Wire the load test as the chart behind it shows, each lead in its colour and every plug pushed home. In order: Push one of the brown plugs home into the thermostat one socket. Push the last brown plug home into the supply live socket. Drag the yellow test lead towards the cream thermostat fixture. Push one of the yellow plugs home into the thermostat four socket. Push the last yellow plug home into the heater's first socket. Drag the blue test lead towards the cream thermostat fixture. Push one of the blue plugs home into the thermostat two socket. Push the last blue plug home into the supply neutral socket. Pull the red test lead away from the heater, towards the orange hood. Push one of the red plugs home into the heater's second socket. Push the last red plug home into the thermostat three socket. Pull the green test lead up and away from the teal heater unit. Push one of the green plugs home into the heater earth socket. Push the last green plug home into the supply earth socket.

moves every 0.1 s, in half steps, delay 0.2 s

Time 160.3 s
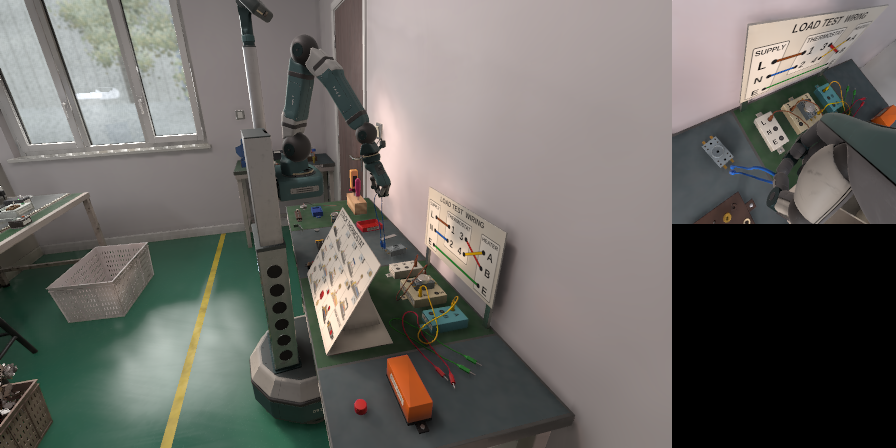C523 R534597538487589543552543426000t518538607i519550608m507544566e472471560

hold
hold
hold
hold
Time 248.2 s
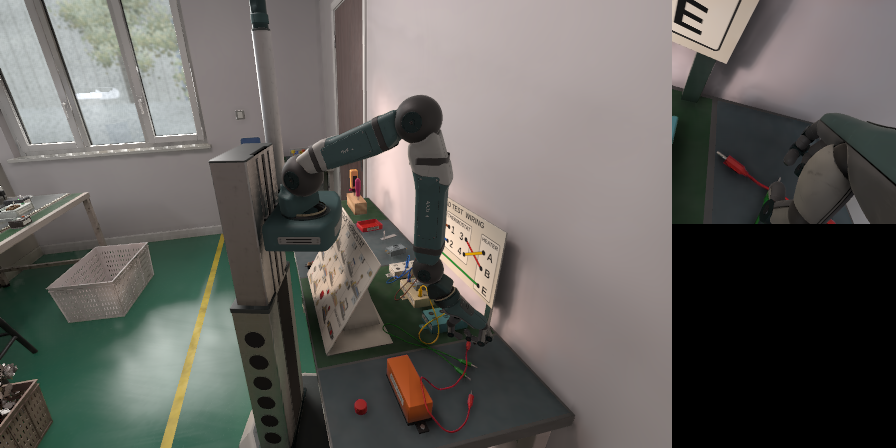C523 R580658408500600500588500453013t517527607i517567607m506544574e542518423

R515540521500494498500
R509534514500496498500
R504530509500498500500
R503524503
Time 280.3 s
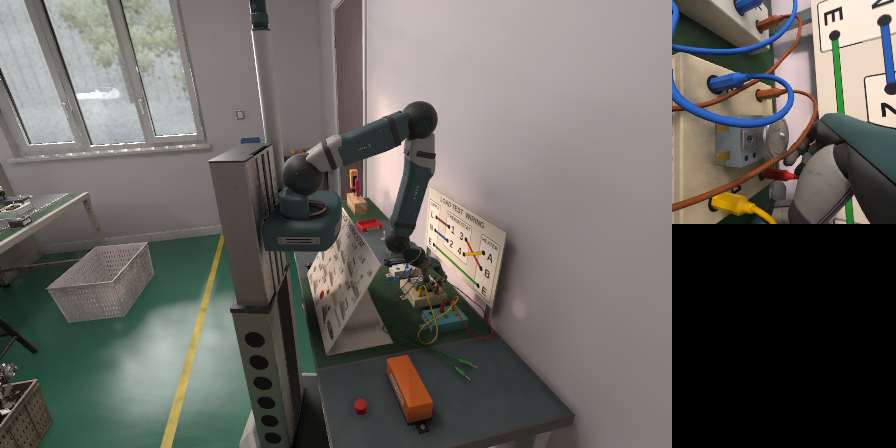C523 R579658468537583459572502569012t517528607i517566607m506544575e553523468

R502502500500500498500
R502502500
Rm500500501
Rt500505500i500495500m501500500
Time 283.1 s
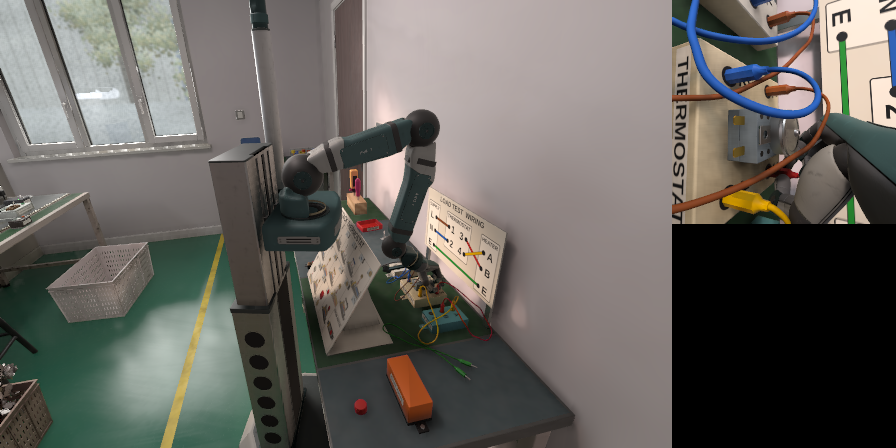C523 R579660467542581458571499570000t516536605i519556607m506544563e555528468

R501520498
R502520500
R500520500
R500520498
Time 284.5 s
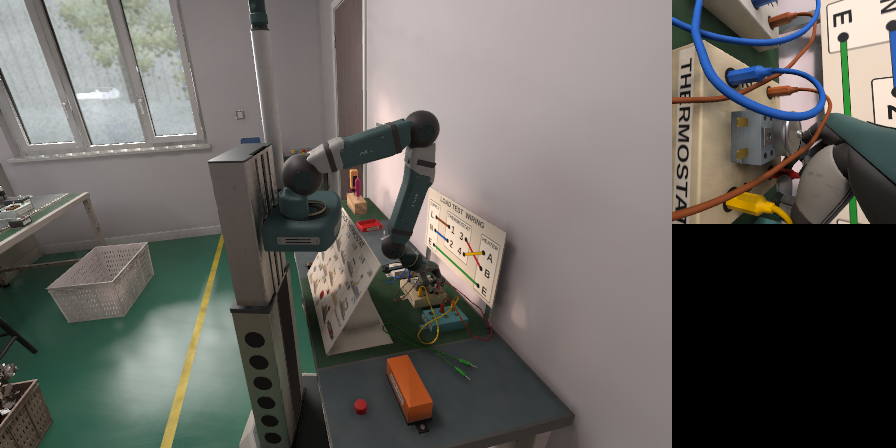C523 R579660468542581459571499570000t514536604i519556607m506544563e555529469

R500524492
R503524493
R503524495
R503524497
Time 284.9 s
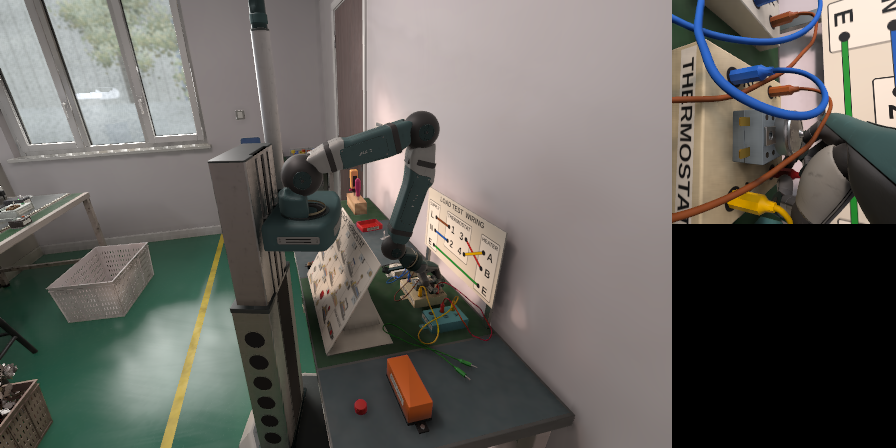C523 R579661467542581458571499570000t514536604i519557607m506544563e555529469

R501524498
R500522498
R499522496
R499522494
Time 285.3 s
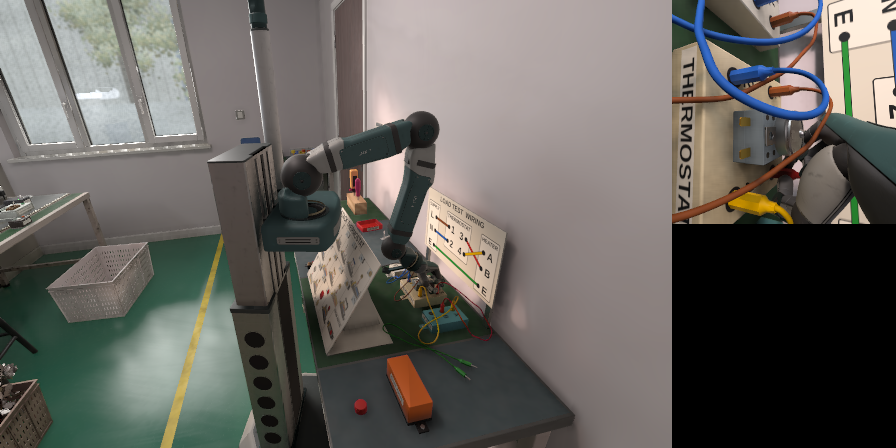C523 R579661467542581459571499570000t514536604i519557607m506544563e555529469

R498522492
hold
R501522494
hold
hold
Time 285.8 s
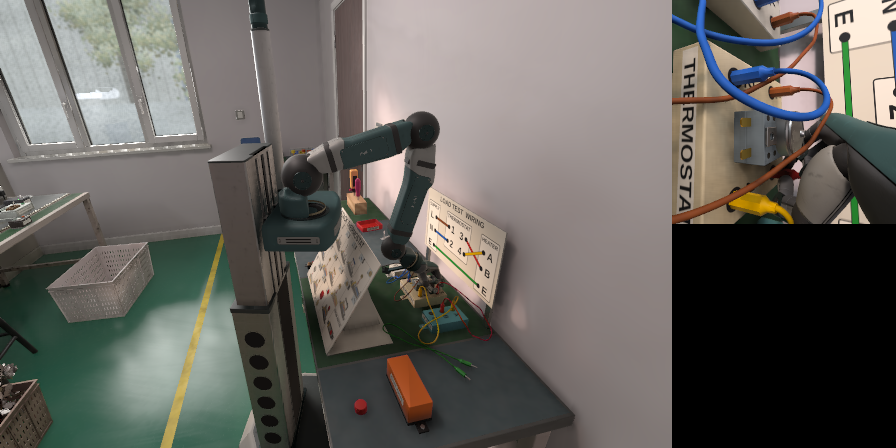C523 R579661467542581459571499570000t513536604i518557608m506544563e555529469

hold
R499524494
hold
R496526491
R498526490499502502500
R502526489
R504526491
R505526495
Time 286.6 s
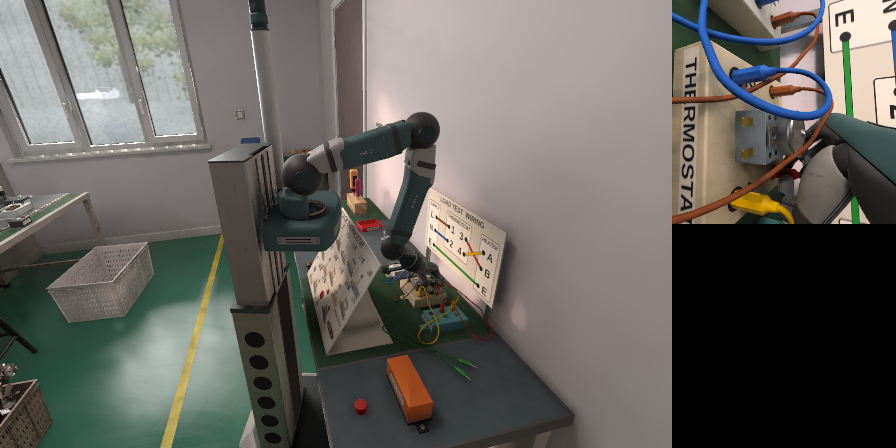C523 R579661467541581458572499570000t513537603i518557607m506544563e555530469

R505526497498498500500
R504524499
R502524500
R500526498
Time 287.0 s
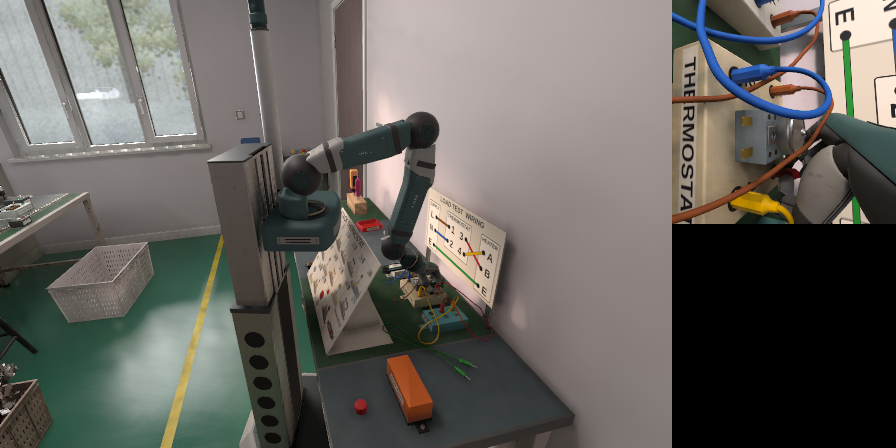C523 R579661467541581458572499570000t513537603i518557607m506544562e555530469

R497526495
R498524490
hold
R503524493
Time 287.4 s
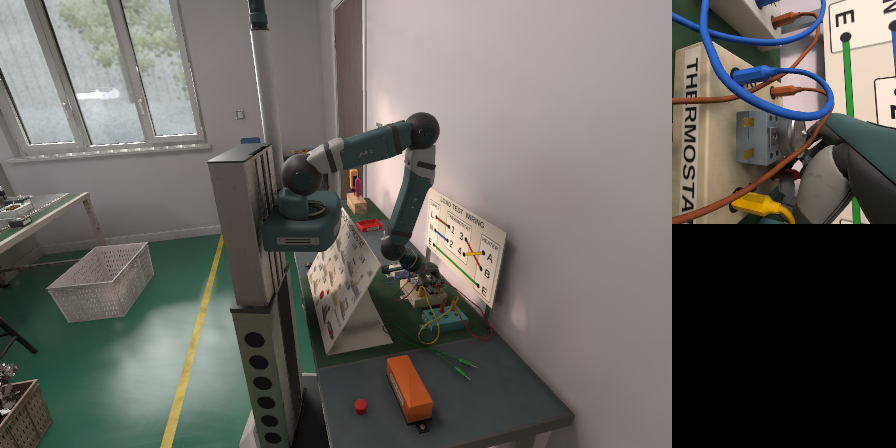C523 R578661467542581459571499570000t513536603i518557608m506544562e555530469

R503524493499500502500
hold
hold
hold
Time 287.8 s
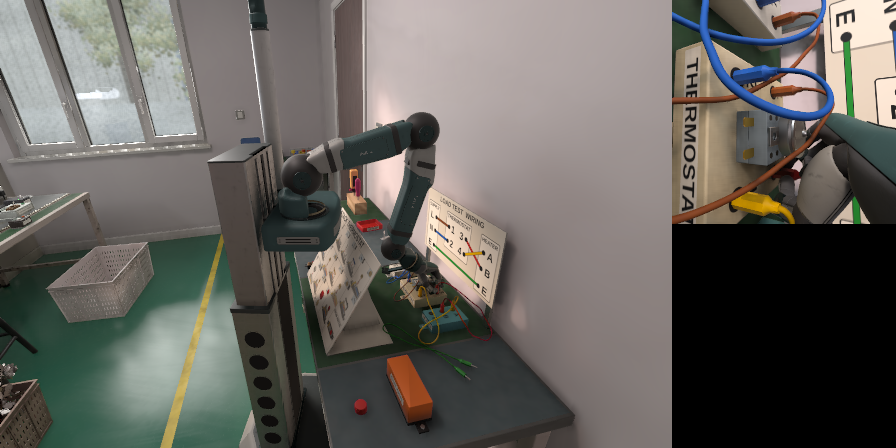C523 R578661467542581459571499570000t513537603i518557608m506544562e555530469

R501526494
hold
R498526490
R500526490499502502500
R504528489
R506528490
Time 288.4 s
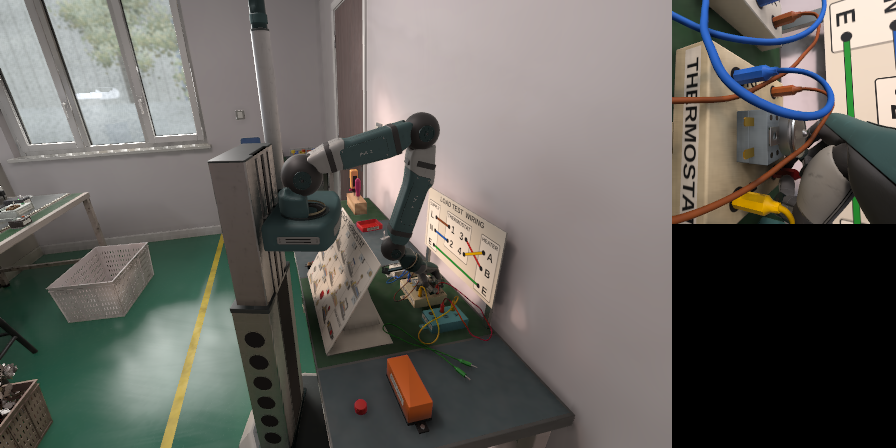C523 R578661467542581458572499570000t513537603i518558608m506545562e555530469

R507528494498500500500
R507528496
R506528499498498500500
R502526500
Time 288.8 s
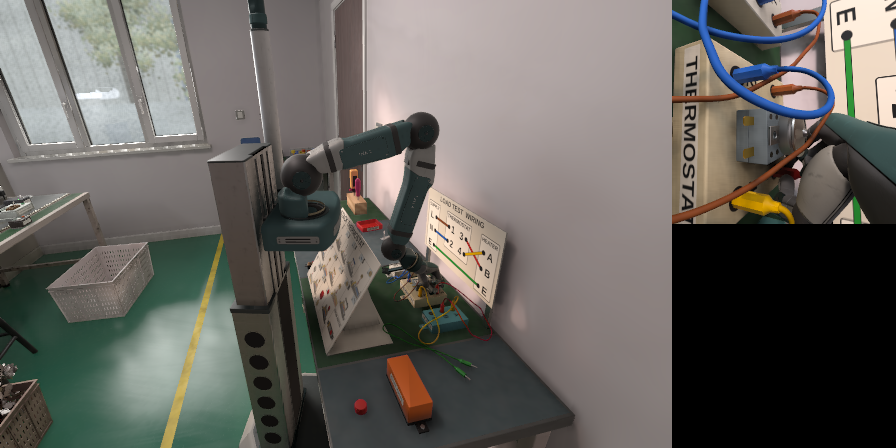C523 R579661467541581458572499570000t513537603i518557607m506545562e555530468

R500526498
R499528494
R498528492499502502500
hold
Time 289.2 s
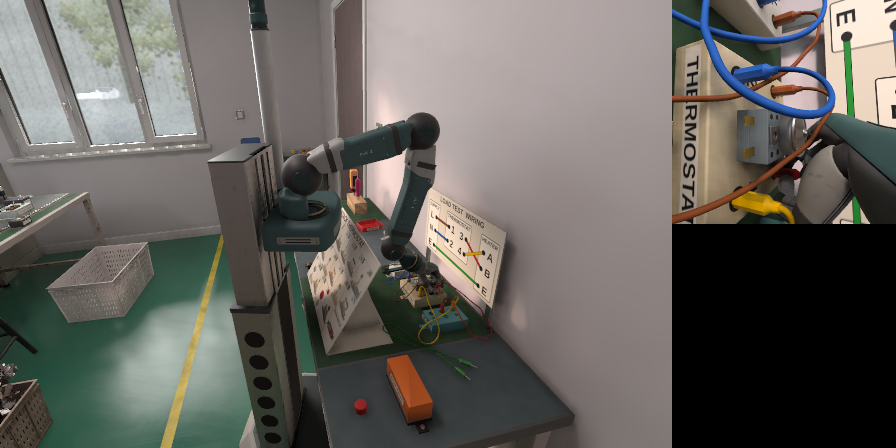C523 R579661467542581459571499570000t513537603i518557608m506545562e555530469

R503526493
hold
hold
hold
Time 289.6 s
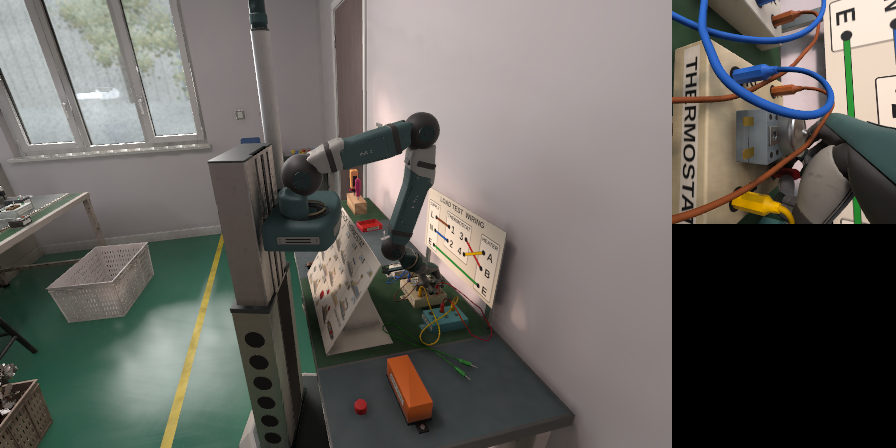C523 R579661467541581458572499570000t513537603i518557608m506545562e555530469

hold
R503518495
R503510497
R504504499498498500500
R504498499
R502498500
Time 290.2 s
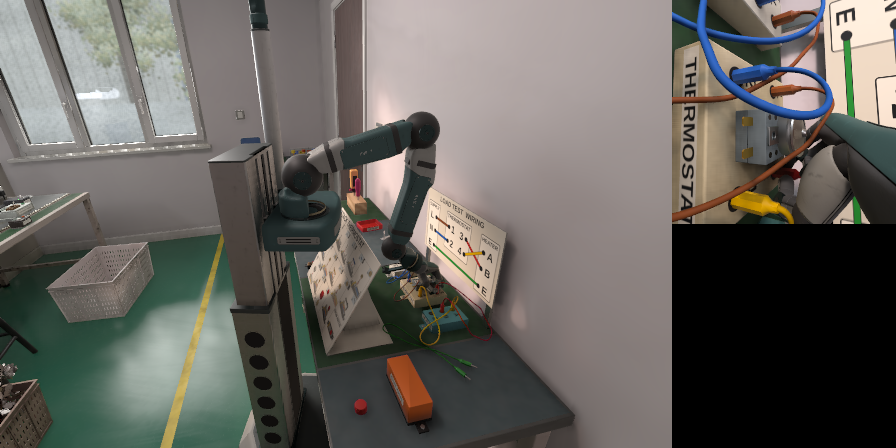C523 R579661467541581458572500570000t513536603i518557608m506545562e555529469

hold
hold
Rt504512495i503487492m500501501
Rt503504499i501496496m500500505
Rt502495502i499506499m500498508
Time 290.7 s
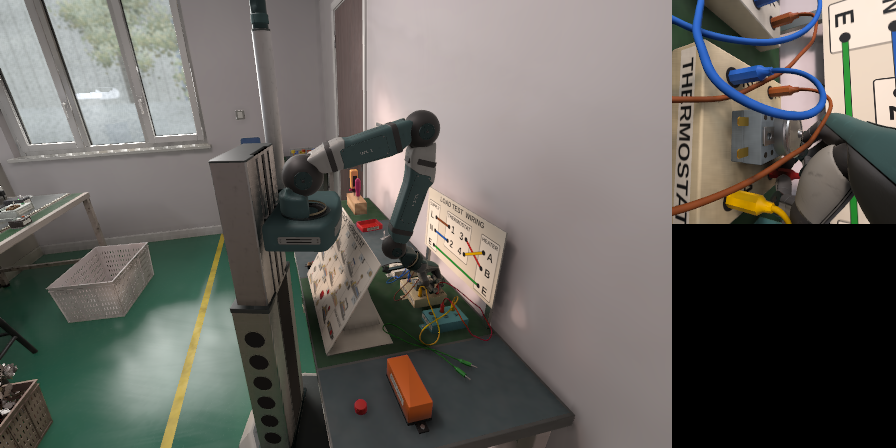C523 R579660467541581458571500570000t515536605i518556608m506544563e555528469

Rt502492501i499510499m500499509
Rt502491502i499510500m500500508
Rt501493501i499506500m500501508
Rt502495501i500502500m500503507
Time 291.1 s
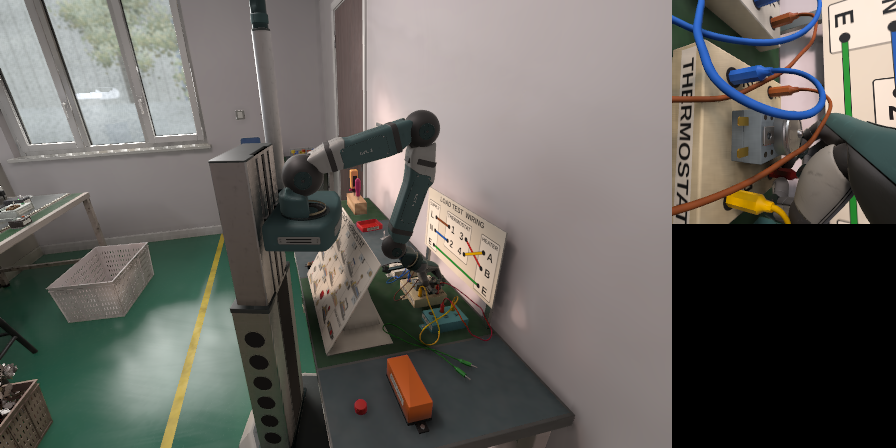C523 R579660467541581458571500570007t517531606i518563607m506542569e555528469

Rm500503508
Rt501499500i500499500
hold
Rt500501500m499503507
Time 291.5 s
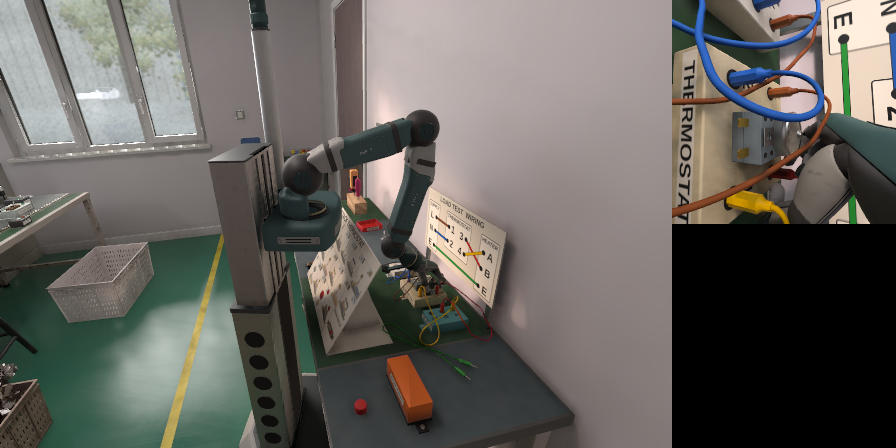C523 R578660468541581458571500570015t518525607i517567608m507543572e555528469

Rt500502500m499503508
hold
R506496499t499502500
R500480502
R497460505500498500500
R489442507500498502500m500502504
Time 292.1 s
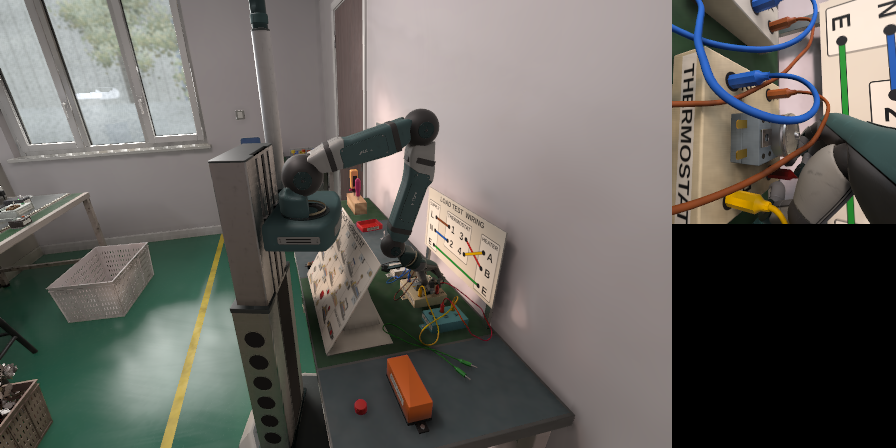C523 R578659468541581458571500571012t518527607i517566608m506543576e554528469

R482434500504504507500m500499497
R477430491510516518500m500498495
R474432477521532528500
R472442468527546537500
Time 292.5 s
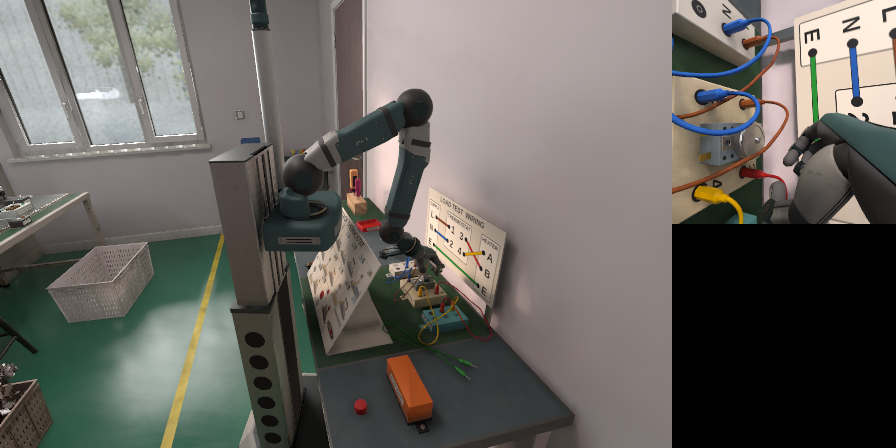C523 R575647469538583460572501569013t517528607i517566608m506545579e549515469

R471460464532558542500m500500499
R473478465536568541500m500500499
R476492469535574537500
R479500470532578534500
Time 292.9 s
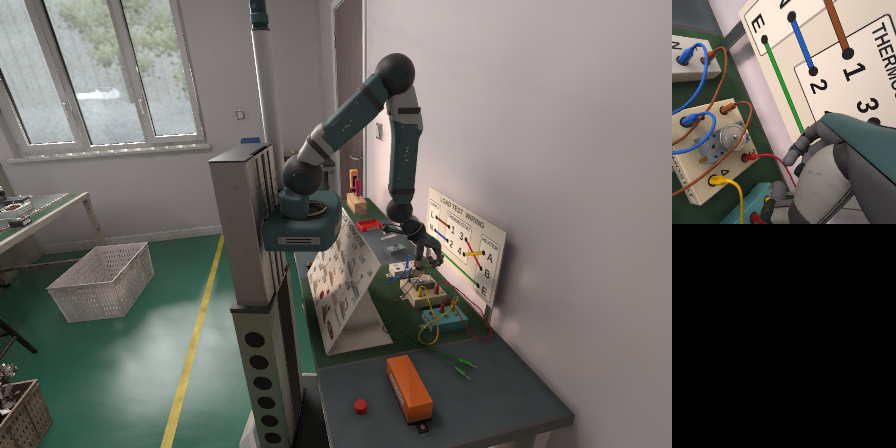C523 R567636463501596473591511540012t517528607i517566608m506543575e535495463

R477502471529578534500
R477502471524580533500
R477502471522582532500
R477504471518582533500
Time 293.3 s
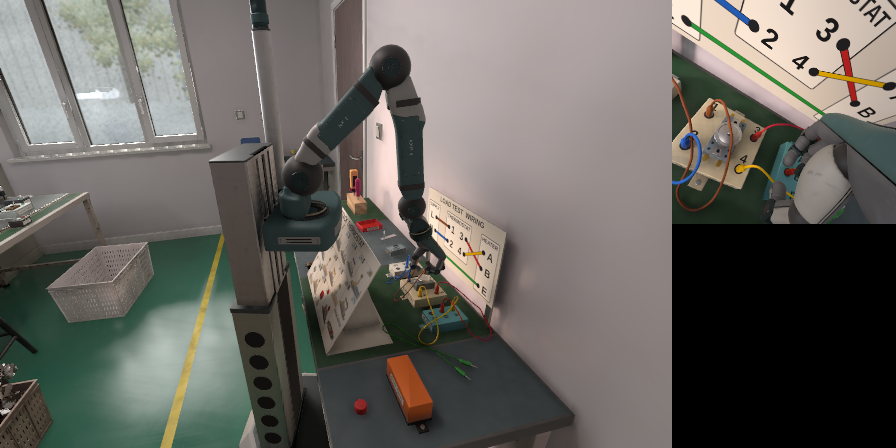C523 R561636458469595505594531490012t517528607i517566608m506543574e531491457

R475506471515582531500
R475508471512582532500
R473510473508582533500
R474510475504582534500
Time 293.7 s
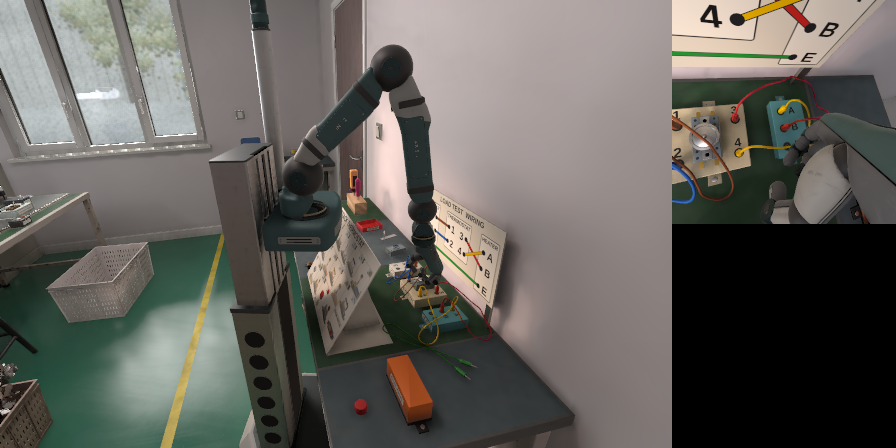C523 R555636454462584540563555445012t517528607i517566608m506543574e531492451

R474512477500582535500
R474514477496582536500
R477518479493580539500
R477518481489580540500
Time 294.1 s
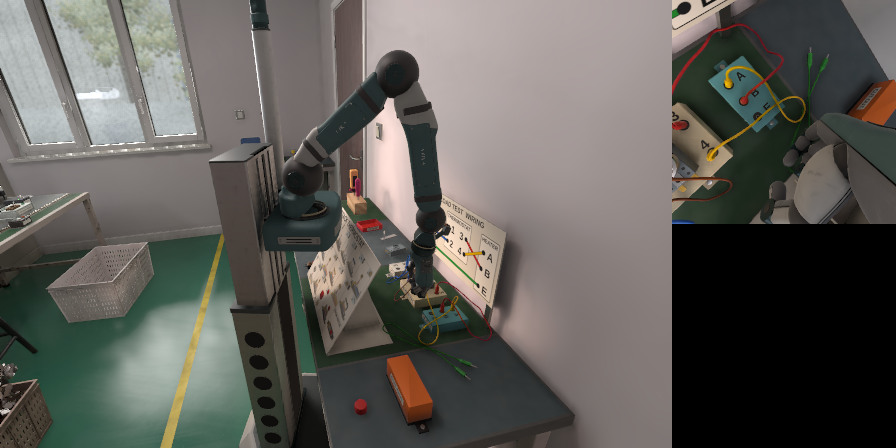C523 R550638449474574562505566425012t517528607i517566608m506543574e533495445

R477520483483578541500
R476520483479576544500
R477524483477572544500
R482532484474566545500
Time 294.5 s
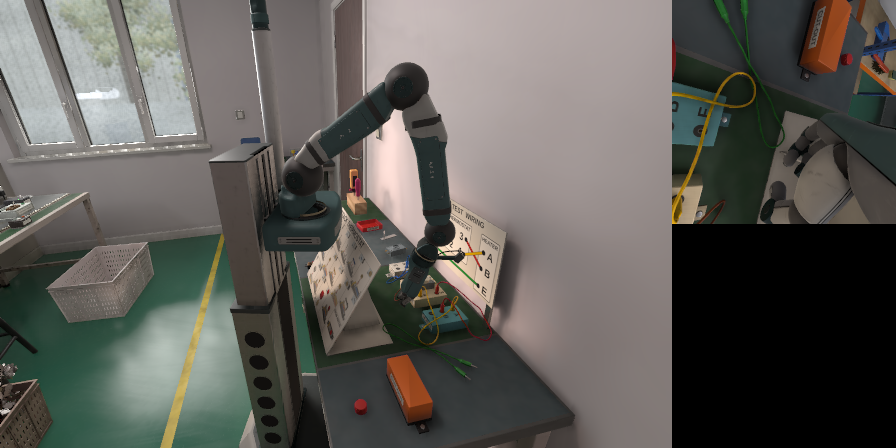C523 R545642444491575566444551435012t517528607i517566608m506543574e538501439

R487542489473556543500
R495554495474544537500
R500554500476532530500
R500542502482520521500
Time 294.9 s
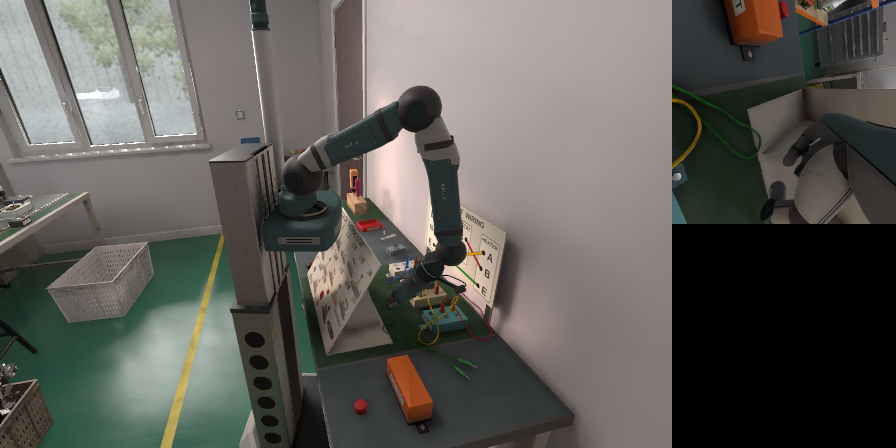C523 R542649441494583556411521460012t517528607i517566608m506543574e544513434

R500526502490512511500
hold
hold
R500500500500500500500
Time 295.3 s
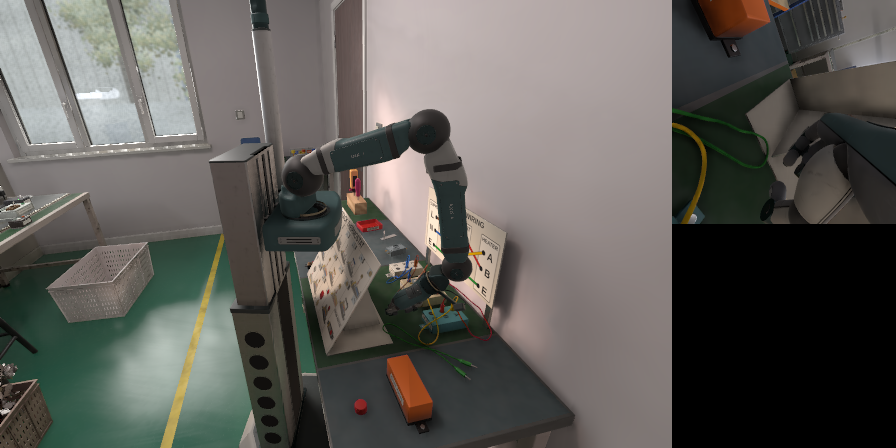C523 R542659440489588546403500475012t517528607i517566608m506543574e550525434

hold
R499510496t500502499i500498500
R500528490500504500500t501506498i501495498m500500498
R501542485500506500500t500503499i500498499m500500499
R503548485500506500500t501506498i501495498m500500498
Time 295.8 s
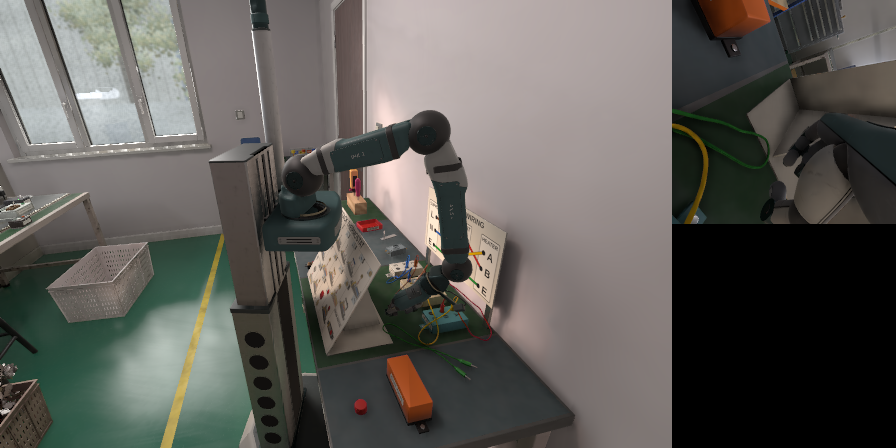C523 R541659440489588546403500476011t517528607i517566608m506543574e551526434

R502544489t500498501i500501501m500500501
R501534496
R502522500
R500510500
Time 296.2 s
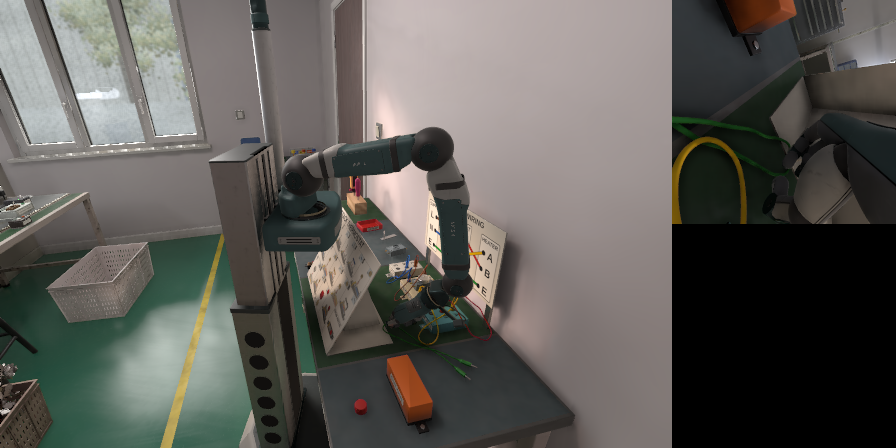C523 R542669437490588546402500479004t518533605i518561606m506543572e552536430

hold
Ri499501501
Ri499502502
R500504500500500500500t500504501i500497501
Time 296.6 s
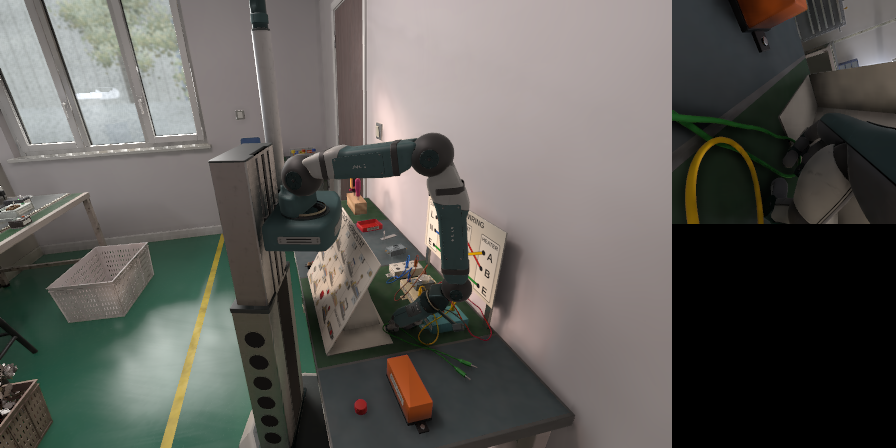C523 R542671437490588546402500480008t518531606i518563607m506543574e553538430

hold
Ri500496501
Ri500496501
Rt501502500
Rt501498500i500500501
Rt501500499i500498499
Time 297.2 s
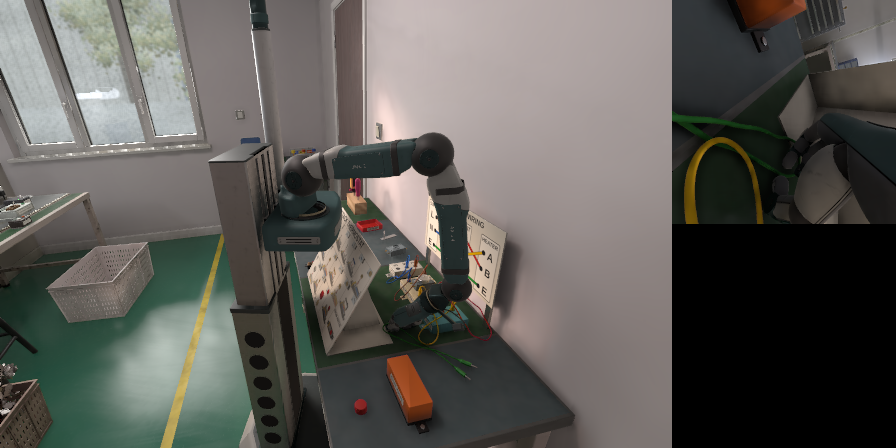C523 R542671437490588546402500480003t517534606i518561607m506543574e553538430

Rt501502499i501496499m500500497
Rt501504498i501495498
Ri501495499m500500497
Rm500500497
Rt500502500i500497500m500500497
Ri500497500m500500497
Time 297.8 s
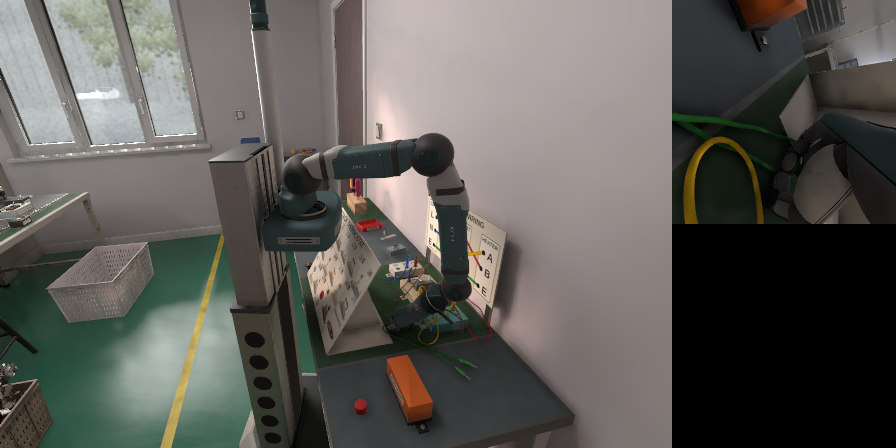C523 R541671437490588546402500480000t518537604i519558606m506543571e553538430

Ri500497500m500500497
Rt500502500i500496500m500500497
Rm500500497
Rt500502500m500500497
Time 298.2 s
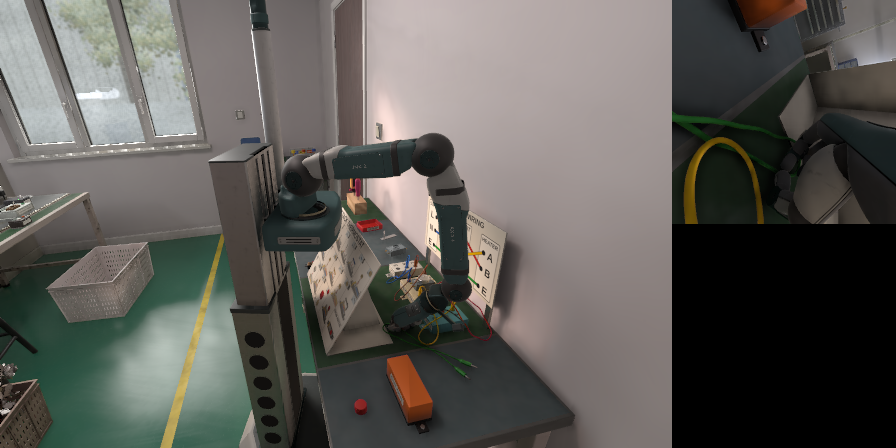C523 R542671437490588546402500480000t518539604i519556606m506543567e553538430

Rt500502500i500497500m500501498
Ri500497500
R500500500500500500500t500502499i500496499m500502499
Rm500501499
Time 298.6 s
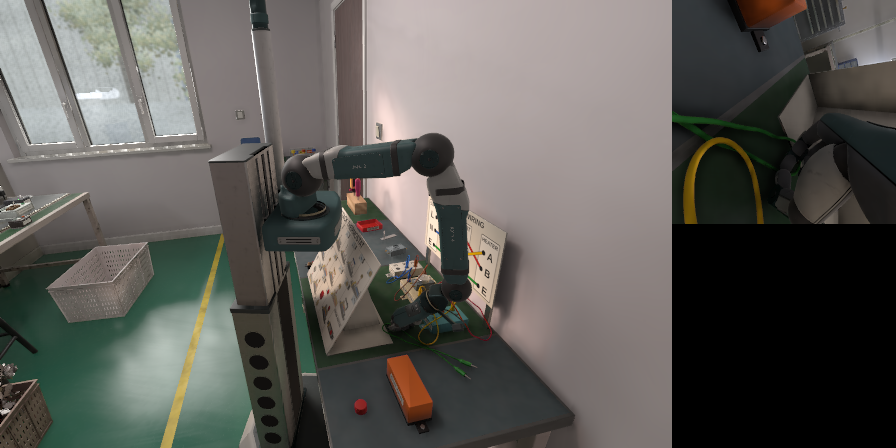C523 R542671437490588546402500480000t518541604i519555606m506544563e553538430

Rt500502499i501496499
hold
hold
Rt500503499
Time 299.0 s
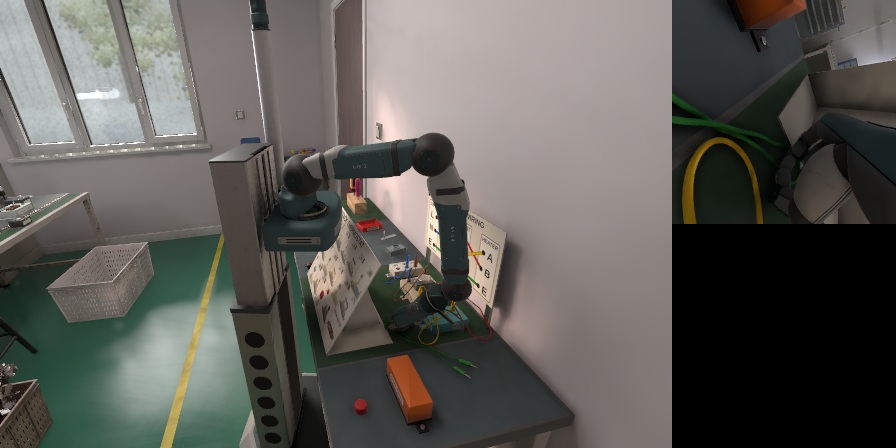C523 R541671437490588546402499480000t518541604i519554606m506545563e553538430

R502502500
R504504499
R506506499
R506508499
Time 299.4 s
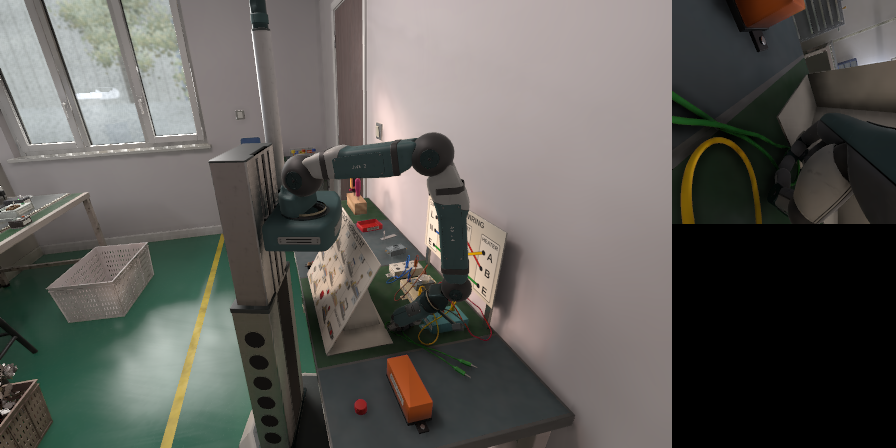C523 R541671437490588546402499480000t519541605i519554607m506545562e553538430

hold
hold
hold
R505490497
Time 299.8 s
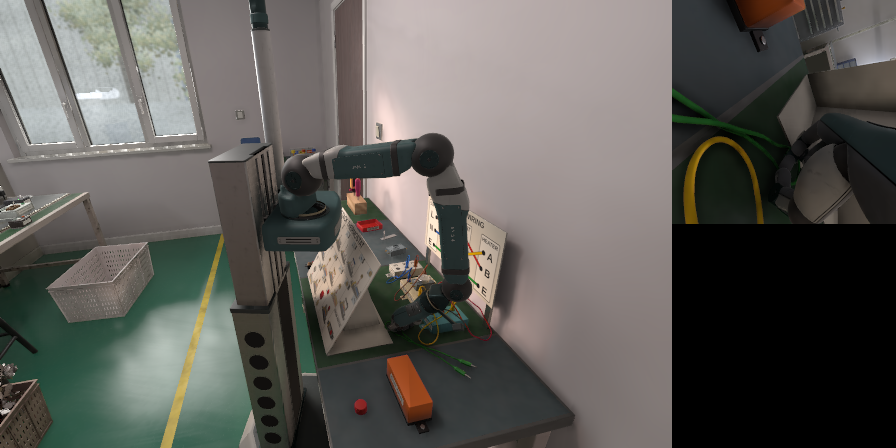C523 R542671437490588546402499480000t519542604i519554606m506545562e553538431

R507472496
R503460497
R500460498t499501500i500498499m500500501
R500476498t499500500i500499500m500500502
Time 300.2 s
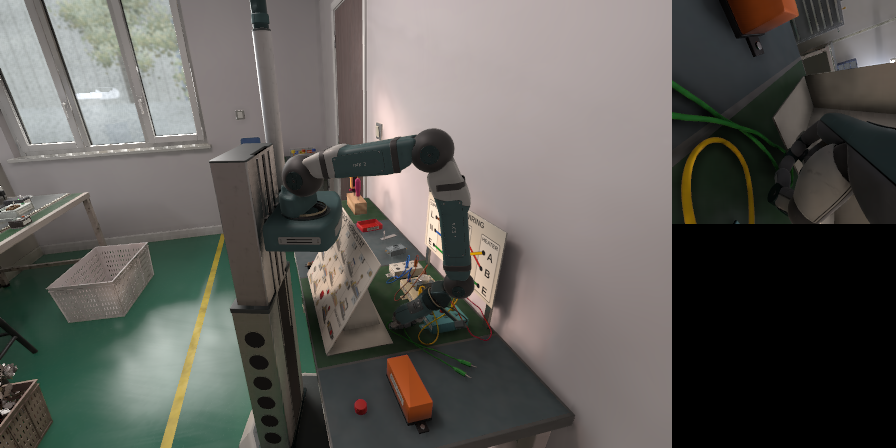C523 R543667437490588546402499480000t519541605i520554607m506545562e552535431

R502492500m500499503
Rm500499503
R500500500t500501500i500498499
R498500500500500498500
